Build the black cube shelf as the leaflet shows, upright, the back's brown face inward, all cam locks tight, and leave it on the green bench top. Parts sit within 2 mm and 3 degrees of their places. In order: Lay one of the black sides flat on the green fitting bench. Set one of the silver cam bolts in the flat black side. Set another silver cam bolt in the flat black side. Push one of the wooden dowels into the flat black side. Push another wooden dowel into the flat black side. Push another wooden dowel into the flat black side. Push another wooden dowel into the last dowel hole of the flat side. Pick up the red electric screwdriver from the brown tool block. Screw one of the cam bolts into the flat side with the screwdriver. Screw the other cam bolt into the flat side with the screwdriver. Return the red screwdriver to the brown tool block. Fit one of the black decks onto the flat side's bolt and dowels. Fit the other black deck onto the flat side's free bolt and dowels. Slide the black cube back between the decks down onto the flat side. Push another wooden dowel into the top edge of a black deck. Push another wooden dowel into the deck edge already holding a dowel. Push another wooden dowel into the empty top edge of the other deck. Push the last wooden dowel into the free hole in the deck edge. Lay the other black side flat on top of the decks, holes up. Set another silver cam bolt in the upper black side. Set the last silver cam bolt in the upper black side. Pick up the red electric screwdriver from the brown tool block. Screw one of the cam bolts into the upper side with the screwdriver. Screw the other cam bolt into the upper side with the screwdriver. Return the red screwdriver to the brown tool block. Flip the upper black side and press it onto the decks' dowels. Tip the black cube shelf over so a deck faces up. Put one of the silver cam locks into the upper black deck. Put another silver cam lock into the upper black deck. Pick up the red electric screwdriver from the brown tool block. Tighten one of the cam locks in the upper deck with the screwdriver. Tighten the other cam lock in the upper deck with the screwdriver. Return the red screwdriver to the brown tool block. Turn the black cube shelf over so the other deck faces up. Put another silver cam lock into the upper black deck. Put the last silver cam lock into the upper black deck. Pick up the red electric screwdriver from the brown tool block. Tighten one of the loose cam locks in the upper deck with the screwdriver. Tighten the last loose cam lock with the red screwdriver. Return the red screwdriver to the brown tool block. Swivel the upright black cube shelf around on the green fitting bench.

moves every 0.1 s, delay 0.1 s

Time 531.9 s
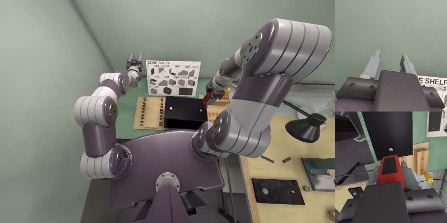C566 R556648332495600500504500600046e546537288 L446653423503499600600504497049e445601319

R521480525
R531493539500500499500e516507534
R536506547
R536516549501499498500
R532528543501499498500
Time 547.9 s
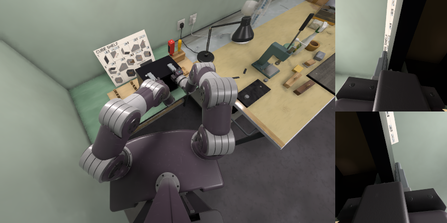C567 R500664407446503584503400506020e535598331 L468661386446504584498600494021e483598308

R510458491504516502500 L500461510503515501500
R511466490504519502500 L501469515503519500500
R511475491503521502500 L502477519503520500500
R510480491503521501500 L502482520502520500500
R508484489503521501500 L503486519502520500500
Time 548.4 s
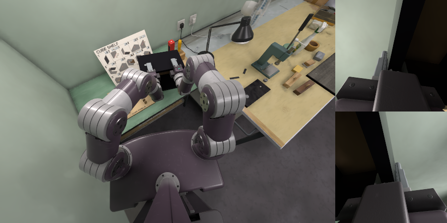C566 R507650404480502598503400503020e525584324 L469648396481502598497600497021e470585310

R506486486503521501500 L503489518502520500500
R502490485503520501500 L502492517502520499500
R498493485503520501500 L501495517502520499500
R495498485503520501500 L500500516502519500500
R492502484503520501500 L500503515502519499500
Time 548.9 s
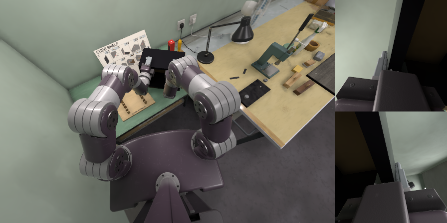C566 R509648397523501597502400500021e509584318 L471647405523501597499600499021e454587315

R488505483503520500500 L499507514502519499500
R485509482502520500500 L499511513502520499500
R481515481502519500500 L498517510501519499500
R480521482502518501500 L497523508501518500500
R483529486502512501500 L498531505501513500500
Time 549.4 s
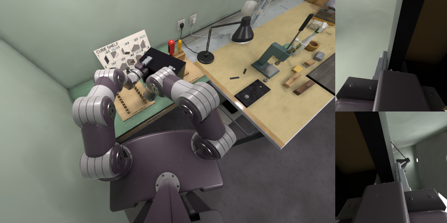C566 R503657388560500580500400500021e493598316 L471656412560500580501600500021e440602322

R488534491503506501500 L499535503502506500500
R494529494503501500500 L500530500
R497519496 L502520499501498500500
R498507497 L502508499501498500500
R498502497
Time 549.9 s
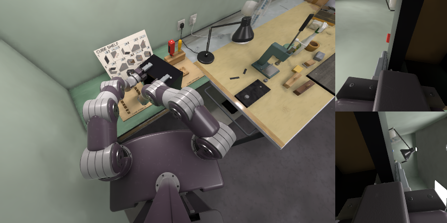C566 R500670387566498575499400499020e489614317 L470669413566498575501600501021e437619324

L503504501
R499502498501498501500
R499502498
hold
R501500500500500500500 L501500500500500500500
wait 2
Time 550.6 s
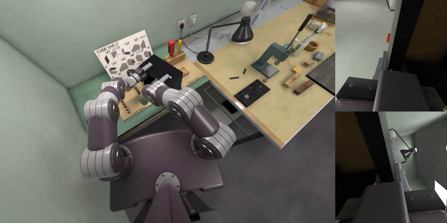C566 R500670388566499575499400499020e489613318 L470669414566499575501600501021e437619324

hold
hold
R501499499500500500500 L501499499500500500500
hold
hold
R500499499 L500499499
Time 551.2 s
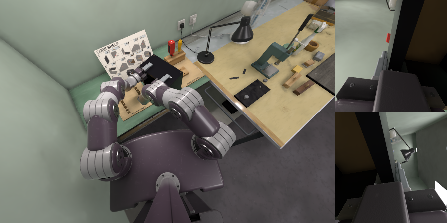C566 R500670388566499575499400500020e489613317 L470669414566499575501600500021e437619324

hold
R501499499 L501499499
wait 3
R500499499500500500528 L500499499500500500528
hold
hold
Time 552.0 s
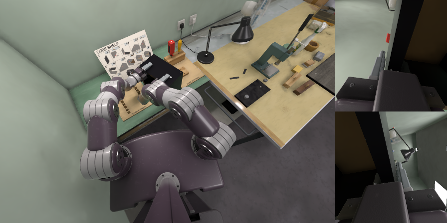C566 R500670388566500575499400500049e489613317 L470669414566500575501600500049e437619324

hold
R500500497501499500500 L500499497
R495501492502498501500 L497501493501498500500
R489501485 L492502487
R482500476 L484501478
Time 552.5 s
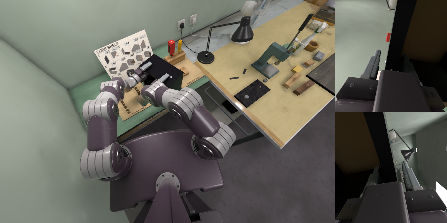C566 R497670384564499576500400498048e487613315 L468670411565499576501600501049e436618323

R477499471 L477499471
R474499469 L475498468
R476499471 L477498470
R483499478 L483498478
R490499486 L490499487
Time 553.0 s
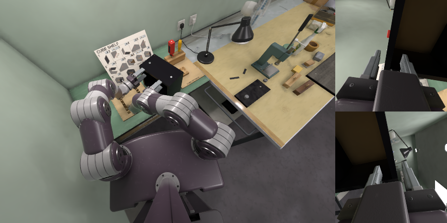C566 R486670371564499577500400498048e481613306 L457670397564499577501600501049e428611319

L497499494
hold
hold
R501499499
L501499499
hold
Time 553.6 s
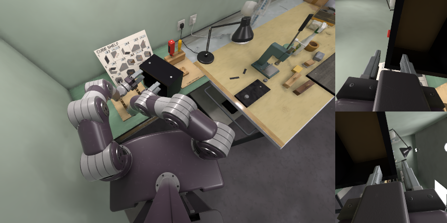C566 R484670369565499576500400498048e480614305 L455670396565499576501600501049e427611318

R502499498 L502499500
L503499500
R502499499
hold
hold
R496497493 L496496493
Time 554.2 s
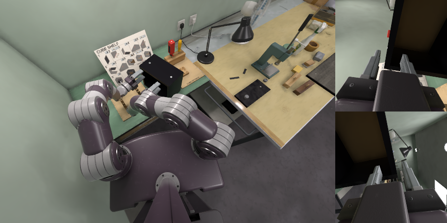C566 R485670369565499576500400498048e480613305 L456670396565499576501600501049e427611318

R490493485 L490493485
R482489476 L482489476
R477487471 L477486471
R479487474 L479487474
R486491482 L486490481
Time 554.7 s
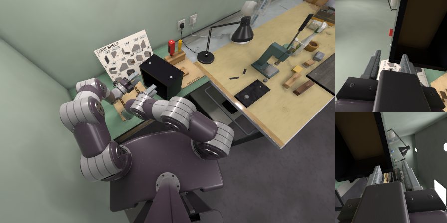C566 R476666359564499577500400498048e475610297 L447665386564499577500600501049e420603314

R494495491 L494495491
hold
hold
hold
L501498498
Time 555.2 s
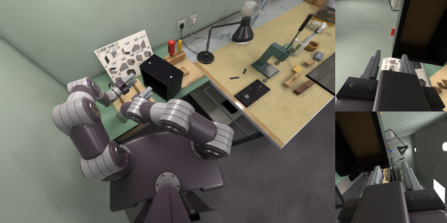C566 R474664356565499576500400498048e474610295 L444664383565499576501600501049e418602312

hold
hold
hold
hold
hold
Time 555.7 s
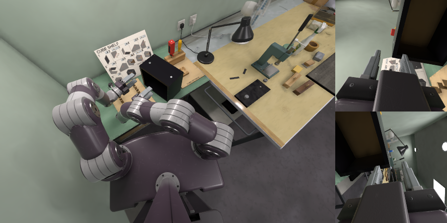C566 R474664356565499576500400498048e474610295 L444664383565499576501600501049e419602312

hold
hold
hold
hold
hold
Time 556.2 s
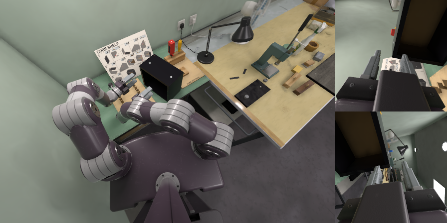C566 R474664356565499576500400498048e474610295 L444664383565499576501600501049e419602312

done
